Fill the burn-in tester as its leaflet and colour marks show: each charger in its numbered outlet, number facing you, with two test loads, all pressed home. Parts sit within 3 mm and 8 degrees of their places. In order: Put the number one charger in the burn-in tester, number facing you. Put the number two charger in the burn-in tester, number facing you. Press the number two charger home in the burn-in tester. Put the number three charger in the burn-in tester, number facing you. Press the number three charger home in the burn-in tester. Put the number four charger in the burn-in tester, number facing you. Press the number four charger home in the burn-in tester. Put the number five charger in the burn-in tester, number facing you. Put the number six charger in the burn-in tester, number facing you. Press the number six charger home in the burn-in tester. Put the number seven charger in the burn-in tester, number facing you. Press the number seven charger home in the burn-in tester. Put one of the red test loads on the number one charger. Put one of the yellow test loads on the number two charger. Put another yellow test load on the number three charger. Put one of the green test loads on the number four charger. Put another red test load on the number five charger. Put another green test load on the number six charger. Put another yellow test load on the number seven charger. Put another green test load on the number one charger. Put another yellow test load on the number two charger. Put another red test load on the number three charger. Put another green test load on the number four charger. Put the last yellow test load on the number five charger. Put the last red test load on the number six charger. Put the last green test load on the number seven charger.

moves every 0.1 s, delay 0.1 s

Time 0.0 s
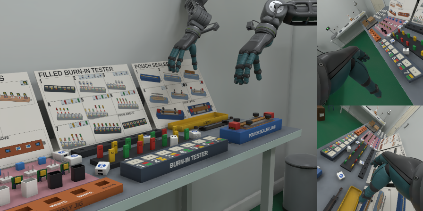C511 R528537633500600500431500428096t515488623i521606624m504606625r487607622e546460738 L569536545500600499570501572096t515512623i521394624m504394625r487393622e679481562

hold
R502501500
R508503498500500498500
R519506496500500494500e508510498
R532509492500500490500e514517497
R546512490499500487500e520523496
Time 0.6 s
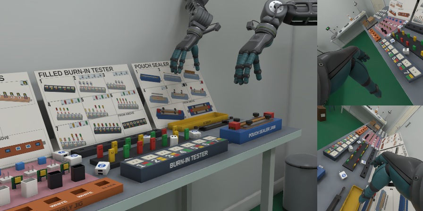C511 R536539632507600500431505428096t515488623i521606624m504606625r487607622e549463737 L569536545500600499570501572096t515512623i521394624m504394625r487393622e678481562

R558512488499500484500e526528495
R567509487499500481500e533530494
R573505486499500478500e539531493
R577501486499500477500e545530492
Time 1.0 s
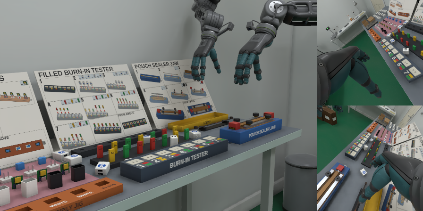C511 R563543627533594499435522428096t515488623i521606624m504606625r487607622e562475735 L569536545500600499570501572096t515512623i521394624m504394625r487393622e678481562

R577495485498500476500e549528492
R575488485498500476500e552524491
R569483486497500476500e553519491
R563479487496499477500e552514492
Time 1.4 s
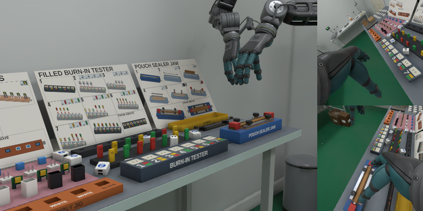C511 R596538621563578497446541427096t515488623i521606624m504606625r487607622e584486732 L569536545500600500570500572096t515512623i521394624m504394625r487393622e678481562

R553477489496499479500e548510492
R544477490496500482500e543507492
R534479492496500485500e536504493
R525483494497500488500e528501494
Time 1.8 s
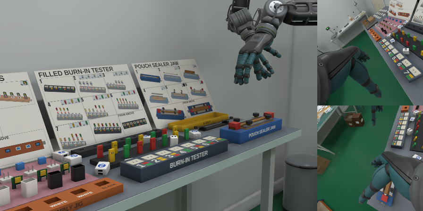C511 R614529617580560493457549424096t515488623i521606624m504606625r487607622e602489729 L569536545500600500570500572096t515512623i521394624m504394625r487393622e678482562

R515488495498500492500e519500495
R508493497
hold
hold
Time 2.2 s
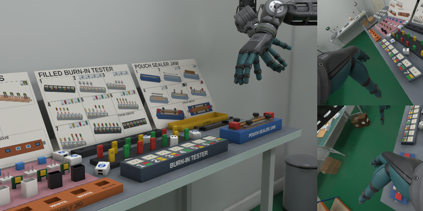C511 R620524615585552492462551423096t515488623i521606624m504606625r487607622e607489727 L569536544500600499570501572096t515512623i521394624m504394625r487393622e678481562

hold
R500501501500500499500
R504502507501499498500
R513505519503497494500e509494510
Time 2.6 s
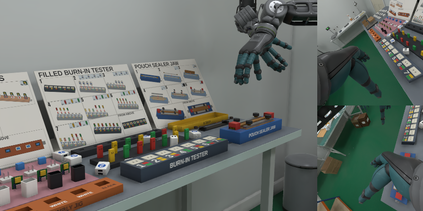C511 R621524617586550494464553423096t515488623i521606624m504606625r487607622e607488728 L569536544500600499570501572096t515512623i521394624m504394625r487393622e679481562

R523508535506493490500e516489517
R532507549507491485500e521484523
R536503558507489482500e522479527
R539497562506489480500e523476528
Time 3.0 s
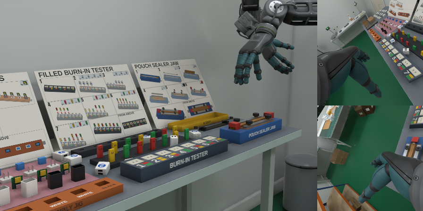C511 R635525639595530510487566426096t515488623i521606624m504606625r487607622e615482737 L569536545500600500570500572096t515512623i521394624m504394625r487393622e679481562

R537491561505489479500e522473527
R533487556503491479500e519474524
R526485546502493482500e515477520
R518487534501495487500e510483514
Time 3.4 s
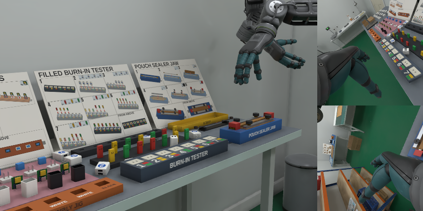C511 R646520659598505520511569428096t515488623i521606624m504606625r487607622e623471748 L569536545500600500570500572096t515512623i521394624m504394625r487393622e679482562

R509491519500497493500e505490507
R503496507
R501499501500499499500
hold
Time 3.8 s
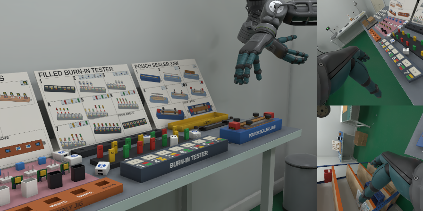C511 R649517664597499523518568429096t515488623i521606624m504606625r487607622e625468750 L569536545500600499570501572096t515512623i521394624m504394625r487393622e679481562

hold
hold
Li499500500m500508500r500502501
Li497500500m500530494r500525500
Li495500500m501553474r501555484
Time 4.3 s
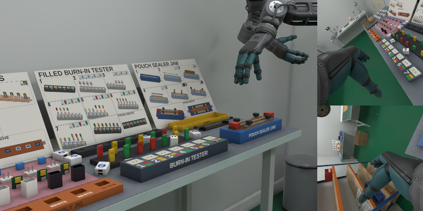C511 R649517664597498523518568429096t515488623i521606624m504606625r487607622e624468750 L569536545500600499570501572096t515512623i520394624m504404625r487399623e679481562

Li495500500m502552453r502560458
Lm502532456r503540445
Lr502513463
Lr501502483
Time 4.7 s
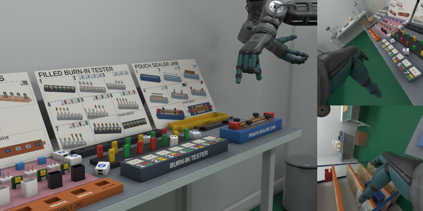C511 R649517664597498523518568429096t515488623i521606624m504606625r487607622e624468750 L569536545500600499570501572071t515512623i515395624m506456575r490459570e679481562

Lr500500495
Lt500499501i500502501
L506500500t500488502i500517502
L515499500
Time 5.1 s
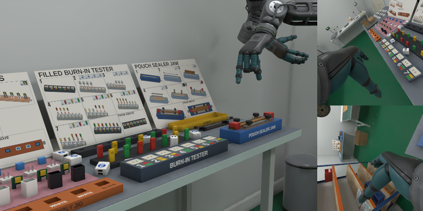C511 R649517664597498523518568429096t515488623i521606624m504606625r487607622e624468750 L570536545500600499570501572067t515510624i515399625m506457575r490459566e679482562

L527498499t500486501i500513500
L536497499t500492500i500509499
L541498499i500509500
L542498499t500497498i500506500
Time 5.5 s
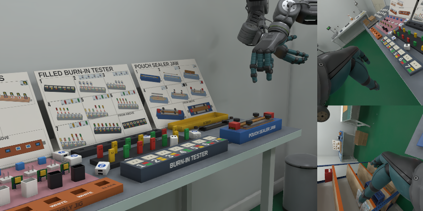C511 R649517664597498523518568429096t515488623i521606624m504606625r487607622e624468750 L586535544500600499570501572044t515496625i515418625m506457575r490459566e693481560

L542497499t500492499i500504500
L542497498t500493500i500501500
L542497499t500489500i501514499m500500498r500500499e540482493
L542497499t500496500i500501500m500500499r500501500
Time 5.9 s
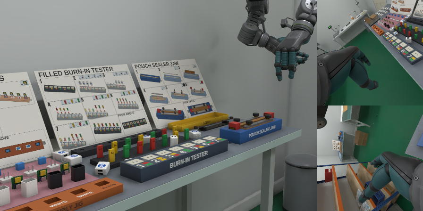C511 R649517664597498523518568429096t515488623i521606624m504606625r487607622e624468750 L603534544500600499570501572030t515487625i516426625m506457574r490459566e710475558

L542497498t500489499i500510499m500500499r500500499
L542497499t500501500i499493500m500500501r500500501
L541497499t500501500
L539497499
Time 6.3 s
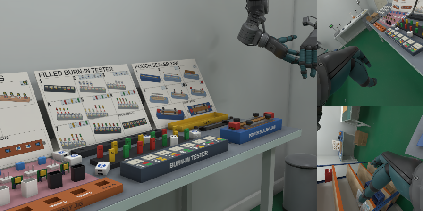C511 R649517664597498523518568429096t515488623i521606624m504606625r487607622e624468750 L621532544500600499570501572030t515485624i515422625m506457574r490460566e726465556

L533498499t500502500
L526498499
L516499499
L507500500
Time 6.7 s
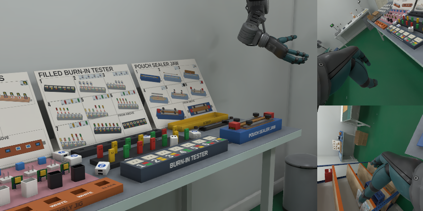C511 R649517664597498523518568429096t515488623i521606624m504606625r487607622e624468750 L630532544500600499570501572032t515486624i515421625m506457574r490460566e734455555

hold
hold
hold
B501500498
B504500493
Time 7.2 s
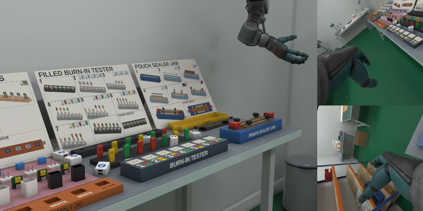C511 R649517664597498523518568429096t515488623i521606624m504606625r487607622e624468750 L630532544500600500570500572032t515486624i515421625m506457574r490460566e734455555

B508500485
B512500476
B516500468
B520501461
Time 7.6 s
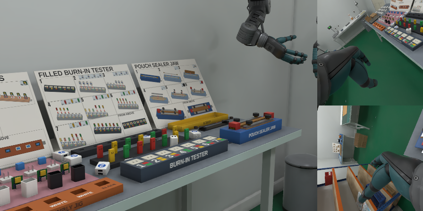C511 R646517661599498516513568428096t515488623i521606624m504606625r487607622e627468748 L617532542500600500575500566032t515486624i515421625m506457574r490460566e725455547

B524502454
B528503447
B532504441
B536506435
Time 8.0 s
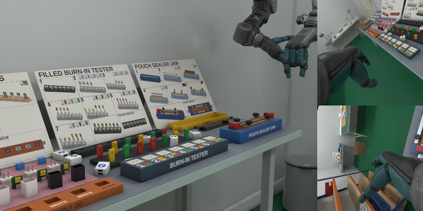C511 R638517652600498500501568427096t515488623i521606624m504606625r487607622e633468742 L592532539500600499585500553032t515486624i515421625m506457574r490460566e700455528

B539508430
B542511426
B544515422
B546518418
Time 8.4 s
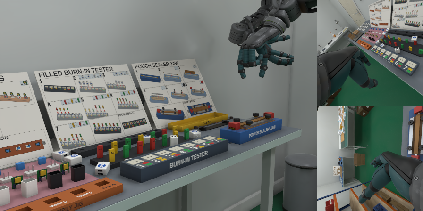C511 R627517638598498478485568428096t515488623i521606624m504606625r487607622e641468728 L557532538500600499594500534032t515486624i515421625m506457574r490460566e661455505

B547521415
B547525414
B546528413
B545531413
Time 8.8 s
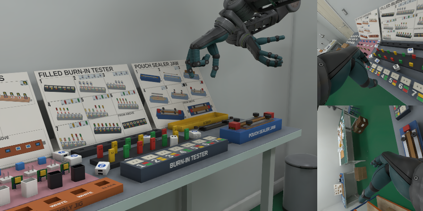C511 R612517621589498455468568434096t515488623i521606624m504606625r487607622e649468706 L520532542500600499600500509032t515486624i515421625m506457574r490460567e613455485

B542534413
B539536414
B536537416
B532537419
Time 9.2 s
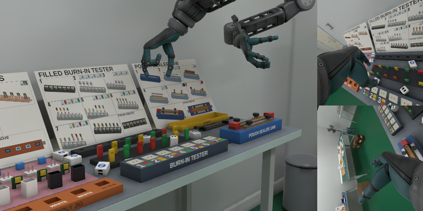C511 R598517605575498434453568444096t515488623i521606624m504606625r487607622e654468678 L489532550499600500599500485032t515486624i515421625m506457574r490460567e565455473

B528537422
B523535426
B520534431
B516531437
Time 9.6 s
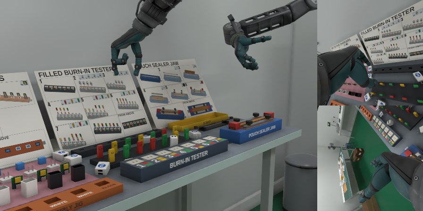C511 R587517591560498420442568455096t515488623i521606624m504606625r487607622e656468651 L469532561500600500593500464032t515486624i515421625m506457574r490460567e525455469

B513529442
B510525448
B508522455
B506518463
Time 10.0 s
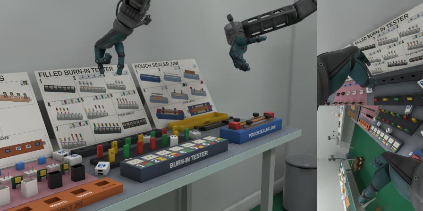C511 R580517582548498412436568464096t515488623i521606624m504606625r487607622e656468630 L458532570499600500587500451032t515486624i515421625m506457574r490460567e499455471

B504514470
B502510478
B502507486
B501503494
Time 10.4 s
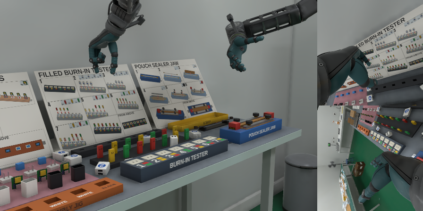C511 R577517579543498410434568468096t515488623i521606624m504606625r487607622e656468621 L456532573500600500584500446032t515486624i515421625m506457574r490460567e488455473

R499500501
hold
hold
hold
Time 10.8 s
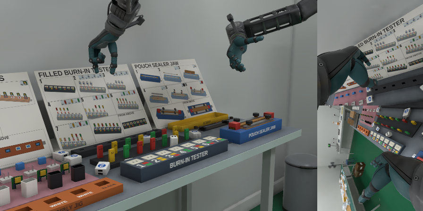C511 R577517579543498410434568468096t515488623i521606624m504606625r487607622e656468621 L455532573499600500584501446032t515486624i515421625m506457574r490460567e488455473

hold
hold
hold
R500504500e500504500 L500504500e500504500
R500512500e500512500 L500512500e500512500
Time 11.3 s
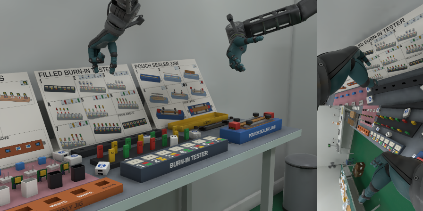C511 R577518579543498410434568468096t515488623i521606624m504606625r487607622e656469621 L455532573499600500584501446032t515486624i515421625m506457574r490460567e488456473

R500520500e500520500 L500520500e500520500
R500525500e499524500 L500525500e501524500
R500527500e499524500 L500527500e501525501
R500525500e499523500 L500525500e501524501
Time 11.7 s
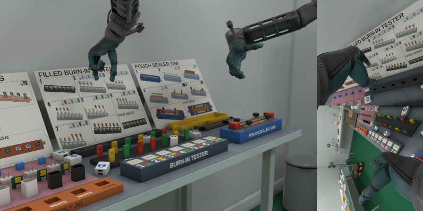C511 R577528579543498410434568468096t515488623i521606624m504606625r487607622e656478621 L455542573499600500584500446032t515486624i515421625m506457574r490460567e488465473

R500523500e500522500 L501523500e500522500
R500519500e501521500 L500519500e499521500
R500514500e502518500 L500514500e498517499
hold
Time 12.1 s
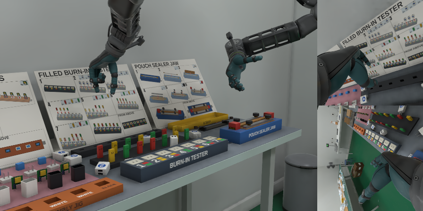C511 R577535579543498410434568468096t515488623i521606624m504606625r487607622e656487621 L455550573499600500584500446032t515486624i515421625m506457574r490460567e488474473

hold
hold
hold
hold
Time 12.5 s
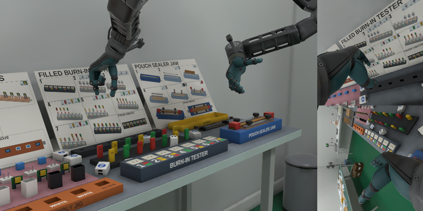C511 R577536579543498410434568468096t515488623i521606624m504606625r487607622e656487621 L455550573499600500584501446032t515486624i515421625m506457574r490460567e488474473

L503503496495505500500t500503500i500498500
L506507492490511499500
L507509489487514499500t500502500
L507510488487515499500
